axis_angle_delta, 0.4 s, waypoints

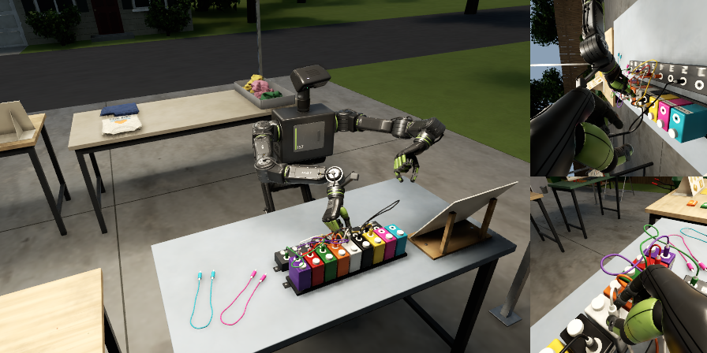R 724 -115 132, 58 29 -76, 45 -89 0, 2, tips 15 35 124, 16 58 126, 7 45 64, -10 42 57, -22 42 52. L 663 149 273, 66 -27 -70, 38 93 -1, 13, tips 15 -27 124, 16 -66 126, 7 -44 74, -10 -40 66, -21 -39 59. Base. Camera 1605 -650 935, -84 23 -49, 29 96 -4

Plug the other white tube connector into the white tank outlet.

right position: -0.1 0.0 -0.5; gripper: 0.1; thumb: 0.1 0.8 -0.2; index: 0.1 -0.9 -0.3; middle: 0.0 0.0 0.0; ring: 0.0 0.0 0.0; little: 0.0 0.0 0.0
left position: 0.0 0.0 0.0; gripper: 1.3; thumb: 0.0 -0.1 0.0; index: 0.0 0.0 0.0; middle: 0.0 0.0 0.0; ring: 0.0 0.0 0.0; little: 0.0 0.0 0.0
base: 0.0 0.0 0.0
